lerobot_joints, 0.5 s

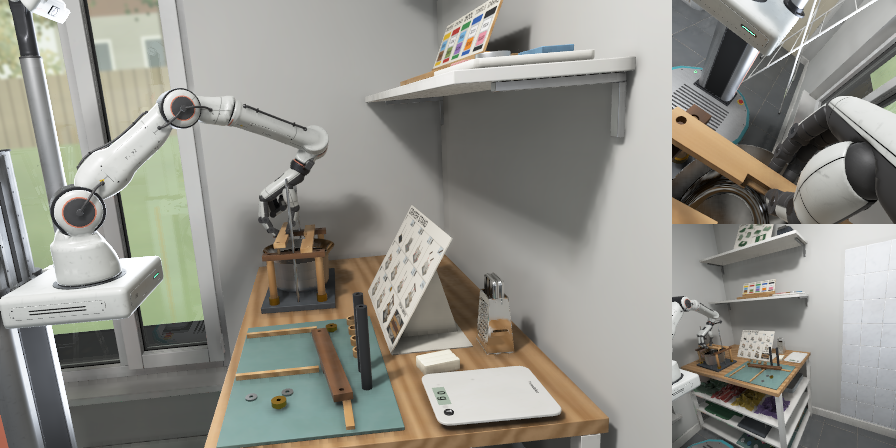R joints -28 45 68 -23 120 167, 530 302 207, 4 1 -100, -100 4 -4, 16, tips 22 47 175, 34 84 177, 9 85 177, -15 61 80, -31 60 72. Torso joints 586. Base. Camera 656 -1246 554, 3 98 -21, 100 -5 -8
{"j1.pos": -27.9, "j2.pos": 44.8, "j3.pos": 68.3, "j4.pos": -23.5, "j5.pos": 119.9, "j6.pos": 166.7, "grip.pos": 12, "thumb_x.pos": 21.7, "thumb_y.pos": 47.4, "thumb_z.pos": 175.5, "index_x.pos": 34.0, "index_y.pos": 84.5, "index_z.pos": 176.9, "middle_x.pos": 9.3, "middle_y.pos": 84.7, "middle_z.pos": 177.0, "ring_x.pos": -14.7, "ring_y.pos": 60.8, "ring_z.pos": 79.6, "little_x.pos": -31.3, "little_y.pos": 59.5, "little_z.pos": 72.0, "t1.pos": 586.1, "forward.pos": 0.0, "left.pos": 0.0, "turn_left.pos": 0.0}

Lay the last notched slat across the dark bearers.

{"j1.pos": -27.7, "j2.pos": 44.8, "j3.pos": 69.1, "j4.pos": -22.4, "j5.pos": 118.0, "j6.pos": 166.9, "grip.pos": 1, "thumb_x.pos": 25.4, "thumb_y.pos": 76.6, "thumb_z.pos": 164.4, "index_x.pos": 31.0, "index_y.pos": 68.6, "index_z.pos": 170.5, "middle_x.pos": 8.1, "middle_y.pos": 69.8, "middle_z.pos": 170.2, "ring_x.pos": -14.4, "ring_y.pos": 60.7, "ring_z.pos": 79.3, "little_x.pos": -30.5, "little_y.pos": 59.5, "little_z.pos": 71.9, "t1.pos": 586.1, "forward.pos": 0.0, "left.pos": 0.1, "turn_left.pos": 0.0}
